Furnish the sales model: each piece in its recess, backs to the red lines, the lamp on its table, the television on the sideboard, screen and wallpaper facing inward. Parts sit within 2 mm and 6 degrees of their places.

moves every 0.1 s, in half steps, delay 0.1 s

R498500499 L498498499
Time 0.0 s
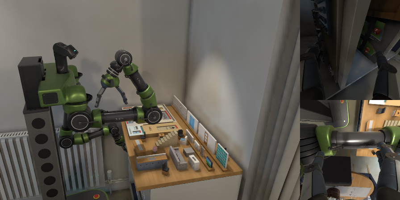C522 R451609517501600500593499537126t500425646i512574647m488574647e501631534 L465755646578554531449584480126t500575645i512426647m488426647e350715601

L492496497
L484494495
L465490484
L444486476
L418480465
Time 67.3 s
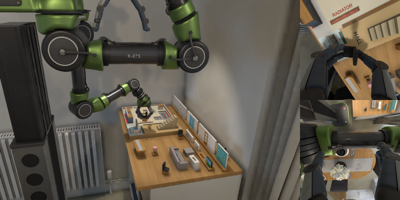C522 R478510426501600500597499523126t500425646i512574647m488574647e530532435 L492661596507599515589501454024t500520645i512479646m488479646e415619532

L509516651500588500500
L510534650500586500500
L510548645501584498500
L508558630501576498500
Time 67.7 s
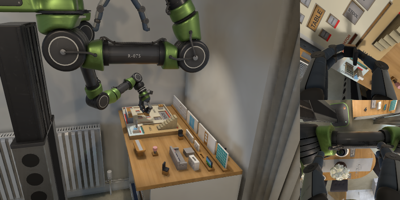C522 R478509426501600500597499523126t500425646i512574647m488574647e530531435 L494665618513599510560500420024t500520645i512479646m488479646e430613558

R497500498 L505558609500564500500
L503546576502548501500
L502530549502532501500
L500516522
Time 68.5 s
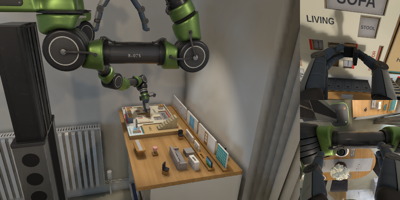C522 R478510427501600500597499523126t500425646i512574647m488574647e530531435 L495676639517599504523500403024t500520645i512479646m488479646e441598581

L499502497503502502500
L498504496507502504500
L499508494
L499510494
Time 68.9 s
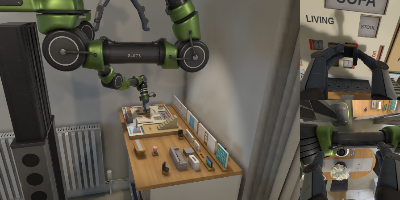C522 R478510427501600500597500523126t500425646i512574647m488574647e530531435 L495677639515599506522502403024t500520645i512479646m488479646e441599580

L498510496
L498510496
L497510498
L498510499
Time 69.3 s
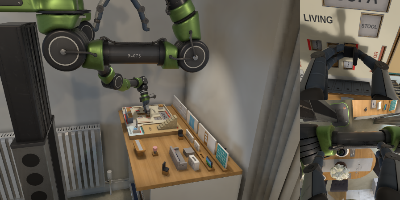C522 R478510427501600500597500523126t500425646i512574647m488574647e530531435 L495679638515599506522503403024t500520645i512479646m488479646e442599580

hold
L499502497
hold
hold
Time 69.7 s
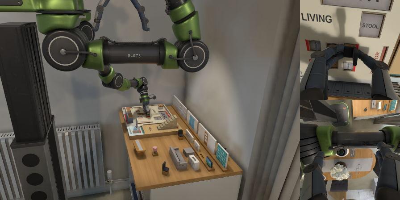C522 R478510427501600500597499523126t500425646i512574647m488574647e530531435 L495680639515599506522503403024t500520645i512479646m488479646e442598581

hold
L499498497t500495499i500505499m500505499
L499494497t500501500i500501500m500501500
L499492497t500502500i500498500m500498500
L499490497t500502500i500497500m500497500
L498486496t500503500i500496500m500496500
L498478496t500508500i500492500m500492500
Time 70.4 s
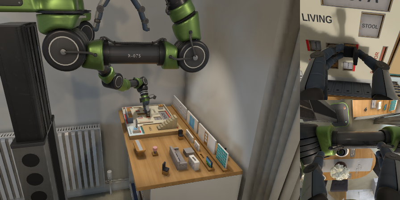C522 R478510427501600500597500523126t500425646i512574647m488574647e530531435 L496680639515599506522503403029t500523645i512477646m488477647e442599580

L500458488499504502500t500516500i500485500m500485500
L505436477500506500500t500522501i500479500m500479500
L512424456510504495500
L518424433522500488500t500511500
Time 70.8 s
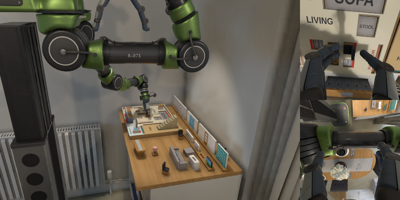C522 R478509427501600500597499523126t500425646i512574647m488574647e530531435 L496672637515599506520503402064t500541646i512460647m488460647e440602575

L526440402525504483500
L532458378523514484500i500498500m500498500
L538476365518524488500
L541490360514530490500
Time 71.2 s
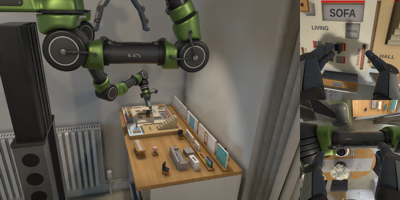C522 R478510426501600500597500523126t500425646i512574647m488574647e530531435 L501663621523595519517515403077t500548645i512454647m488454647e433613556

L544498359510534492500
L543500358507534493500
L541500360507536493500
L541498360507536493500
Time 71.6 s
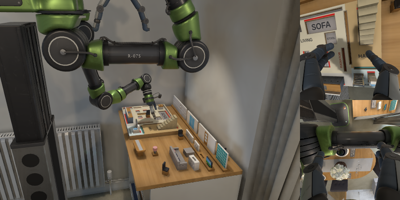C522 R478510427500600500597500523126t500425646i512574647m488574647e530531435 L509662597531593520499521402078t500548645i512453647m488454647e428617543

L541498360504538493500
L543498361503540495500
L543500361501542496500
L543500361501542496500
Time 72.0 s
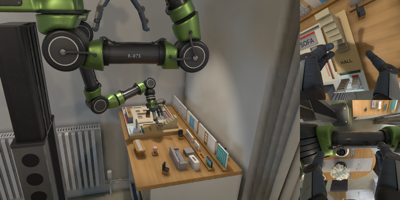C522 R478510426501600500597499523126t500425646i512574647m488574647e530531435 L517662573538591515478525406078t500548645i512453647m488454647e426618537

L542500363499542497500
L542498363499542497500
L542498363499544497500
L543498361499546497500
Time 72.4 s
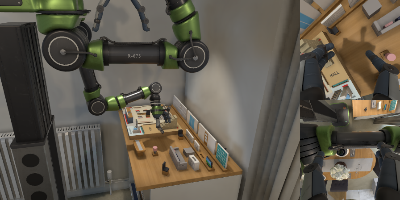C522 R478510426501600500597500523126t500425646i512574647m488574647e530531435 L524662550542591506456526414078t500548645i512453647m488454647e428618534

L543500361498546499500
L545498362498548499500
L544502364497548501500
L544504364497550501500
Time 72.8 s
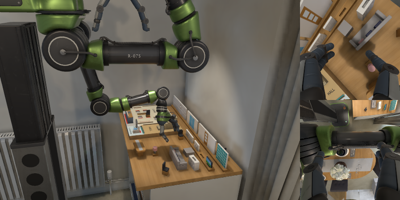C522 R478510426501600500597499523126t500425646i512574647m488574647e530531435 L532662526543590494434526430078t500548645i512453647m488454647e436616531

L544514364497554505500
L543528365497556508500
L541540379495556516500
L537550395494552520500
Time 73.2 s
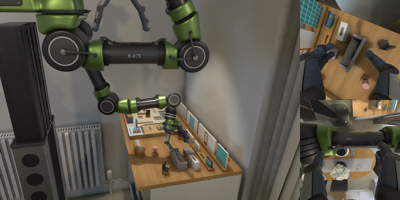C522 R478510426501600500597499523126t500425646i512574647m488574647e530531435 L540666502535591480415523453078t500548645i512453647m488454647e451611526

L527542422494542520500
L515530448493528514500
L503516473496516507500
hold
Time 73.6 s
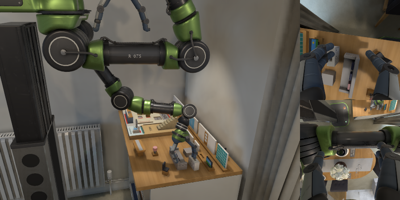C522 R478510426500600500597500523126t500425646i512574647m488574647e530531435 L545673488519593470404511475078t500548645i512453647m488453647e466602521

L497500498
hold
hold
hold
